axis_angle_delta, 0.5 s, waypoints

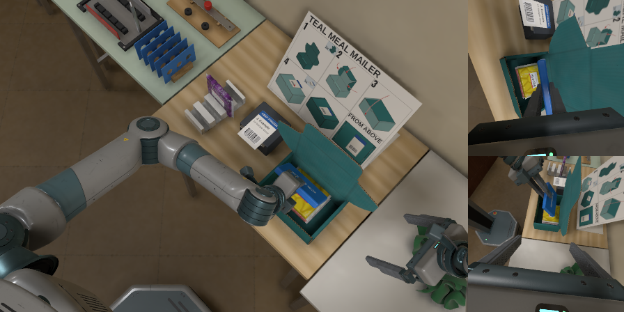R 683 -285 302, 0 50 -86, 100 -1 0, 128. L 666 -27 175, 62 0 -78, 78 -1 62, 19. Base. Camera 291 -187 1333, 25 27 -93, 71 -70 -1

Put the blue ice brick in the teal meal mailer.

right position: 0.0 0.1 0.0; rotation: 0.84 -0.54 -0.02 0.1
left position: 0.3 -1.2 -0.8; rotation: -0.15 -0.99 0.04 2.8; gripper: 0.0
base: 0.0 0.0 0.0
